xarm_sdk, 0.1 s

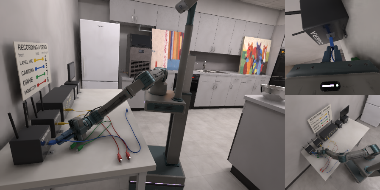R 552 650 57, 46 88 -13, -18 -5 -98, 10. Base. Camera 212 1207 470, -2 -96 -29, -100 -1 8
arm.set_servo_cartesian([551.7, 650.5, 56.9, -97.4, 8.1, -28.5])
arm.set_gripper_position(76)
base.move(0.0, 0.0, 0.0)

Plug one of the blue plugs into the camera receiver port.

arm.set_servo_cartesian([556.5, 651.4, 53.7, -97.9, 8.1, -28.5])
arm.set_gripper_position(0)
base.move(-0.1, 0.0, 0.0)
